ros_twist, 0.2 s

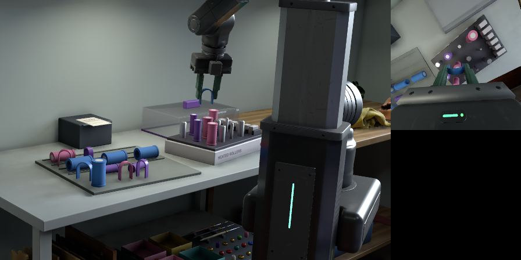R 325 405 176, 15 15 -98, 67 -74 -1, 39. Base. Camera -1404 -274 514, 90 37 -23, 39 -92 6

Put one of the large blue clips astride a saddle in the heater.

twist: {linear: {x: 0.183, y: -0.020, z: 0.025}, angular: {x: 0.00, y: 0.02, z: 0.68}}
gripper: {position: 0.000}
cmd_vel: {linear: {x: 0.000, y: 0.000}, angular: {z: 0.00}}
